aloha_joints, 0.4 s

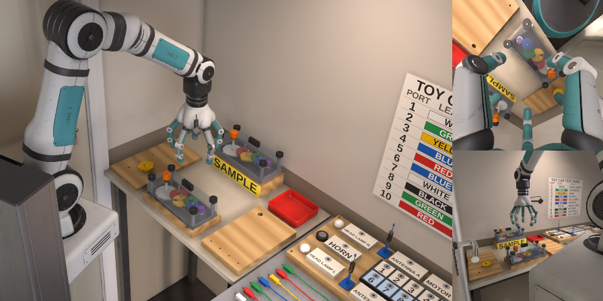R joints 16 11 114 0 55 -81, 500 -125 1021, 0 0 -100, 42 91 0, 113, tips 0 -69 147, 59 -19 147, 37 51 147, -37 51 147, -60 -19 147. Torso joints 667. Base. Camera -640 -737 1928, 75 34 -58, 45 -89 7
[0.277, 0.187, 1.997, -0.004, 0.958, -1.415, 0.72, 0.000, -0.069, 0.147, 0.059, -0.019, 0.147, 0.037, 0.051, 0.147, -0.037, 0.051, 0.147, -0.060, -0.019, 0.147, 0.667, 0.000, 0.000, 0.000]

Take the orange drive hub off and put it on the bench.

[0.245, 0.185, 2.024, -0.006, 0.933, -1.150, 0.52, 0.000, -0.054, 0.147, 0.042, -0.014, 0.147, 0.026, 0.036, 0.147, -0.026, 0.036, 0.147, -0.042, -0.014, 0.147, 0.667, 0.000, 0.000, 0.000]
